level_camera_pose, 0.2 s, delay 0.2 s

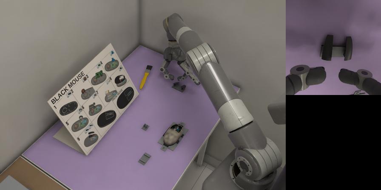R 166 1165 1172, 8 92 -38, 88 -25 -41, 18, tips 0 -23 157, 30 123 158, 0 18 159, -30 124 157. Base. Camera 1220, 0 74 68, 100 0 0
R542791543508592462588475459018t500500500i500500500m500500500r500500500 B500500500

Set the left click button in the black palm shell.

R542795545508592461584473453019t500501501i500501499m500502501r500500499
